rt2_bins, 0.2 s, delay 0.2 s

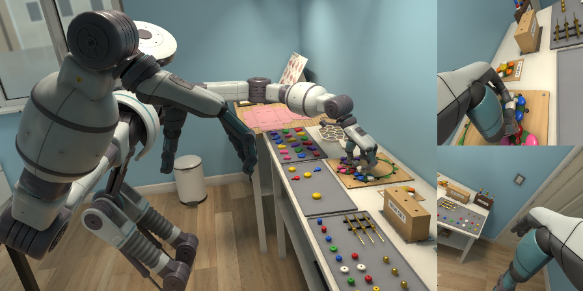R 475 -702 1300, 0 0 -100, 100 0 0, 119, tips 21 -14 152, 30 130 154, 6 130 155. L 885 23 897, -1 0 -100, -72 69 1, 6, tips 24 -38 134, 27 -73 136, 9 -55 79. Camera 611 -1231 1546, -19 91 -37, 98 15 -13

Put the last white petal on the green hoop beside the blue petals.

0 128 128 128 128 128 128 0 128 128 128 128 128 128 128 128 128 131 131 123 128 129 134 255 128 128 128 128 128 128 128 128 128
